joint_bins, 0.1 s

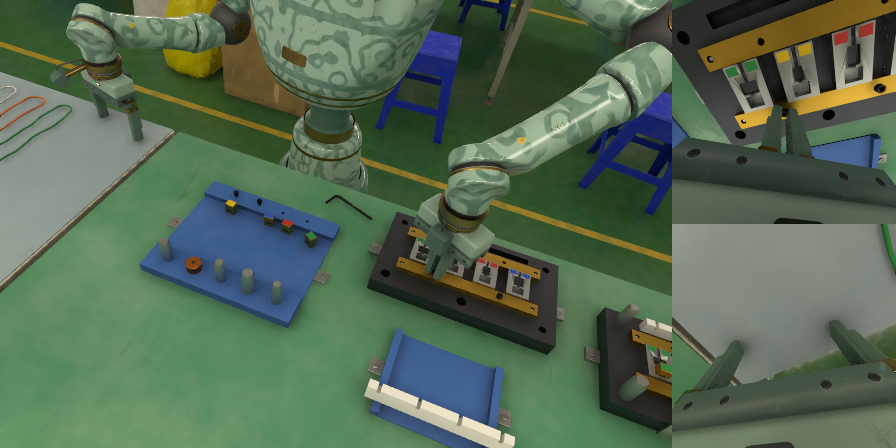R joints 5 -1 14 102 130 131 118, 359 -310 14, 0 0 -100, 0 -100 0, 110. L joints 5 81 -41 113 81 -68 -140, 280 433 56, 1 0 -100, 23 97 0, 8. Torso joints 431. Base. Camera 794 529 644, -59 -35 -73, -60 80 11

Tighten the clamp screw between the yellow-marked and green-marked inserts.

128 128 128 128 128 128 128 255 128 128 128 128 128 128 128 0 128 128 128 128
